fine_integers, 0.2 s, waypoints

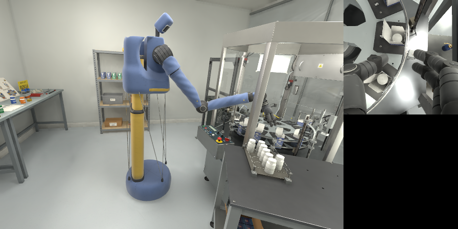R 1004 -571 155, 45 -23 -86, -46 -89 -1, 50, tips 0 -37 177, 15 35 178, -15 36 178. Base. Camera -188 -1588 614, 25 91 -32, 97 -24 6
100374,-57078,15452,28383,-7006,7747,4961,0,-3675,17670,1517,3502,17801,-1517,3572,17833,0,0,0

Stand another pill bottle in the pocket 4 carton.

95658,-54224,15712,28346,-6986,7848,4937,0,-3682,17665,1517,3515,17795,-1517,3585,17827,-5,9,2
